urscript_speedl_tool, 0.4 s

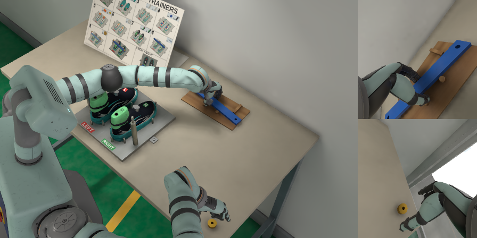R 107 1131 565, -1 100 0, 99 1 -17, 53, tips 13 -4 104, 13 86 105, 5 36 62. L 132 1170 1064, -5 100 5, -73 0 -68, 42, tips 13 -12 105, 17 -66 106, 3 -66 105. Base. Camera 1195, 1 77 64, 100 -1 0

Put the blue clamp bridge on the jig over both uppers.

speedl(in_tool([0.000, 0.002, -0.001, -0.02, -0.01, 0.00]), a=5) # right
rq_move(162) # right
set_thumb([0.000, 0.020, 0.001]) # right
set_index([0.000, -0.030, 0.000]) # right
set_middle([0.000, 0.000, 0.000]) # right
speedl(in_tool([0.000, 0.000, 0.000, 0.00, 0.00, 0.00]), a=5) # left
rq_move(167) # left
set_thumb([0.001, -0.008, 0.000]) # left
set_index([0.000, 0.015, 0.000]) # left
set_middle([0.000, 0.013, 0.000]) # left
set_base([0.000, 0.000, 0.000])
